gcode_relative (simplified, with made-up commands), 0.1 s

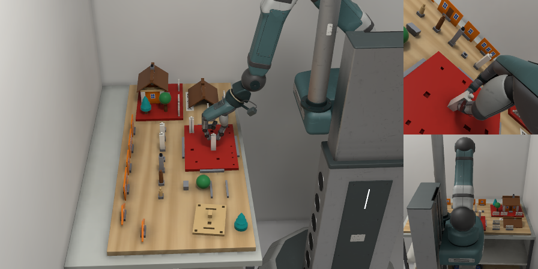R 45 463 79, 0 4 -100, 1 100 4, 5, tips 15 33 124, 16 60 126, 7 44 70. Base. Camera -1356 550 1118, 81 -3 -59, -4 -100 -1

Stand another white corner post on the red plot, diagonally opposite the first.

G91 G1 X0.0 Y0.1 Z0.5 A0.0 B0.0 C0.0 S1.1
M100 (thumb) 0.0 -1.6 -0.4
